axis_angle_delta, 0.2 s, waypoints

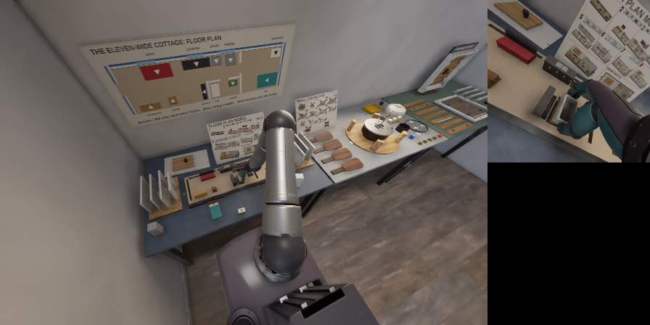R 571 -70 65, -8 12 -99, 100 1 -8, 54, tips 15 12 124, 24 81 125, 6 81 125, -10 42 56, -22 42 51. Base. Camera 14 125 943, 58 -22 -78, -36 -93 0

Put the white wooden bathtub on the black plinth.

position: 0.1 -0.1 -0.3; rotation: -0.40 -0.88 -0.25 0.2; gripper: 3.9; thumb: 0.3 3.7 -1.0; index: -0.2 -2.0 -0.4; middle: -0.1 -1.9 -0.5; ring: 0.0 0.0 0.0; little: 0.1 -0.2 0.1
base: 0.0 0.0 0.0
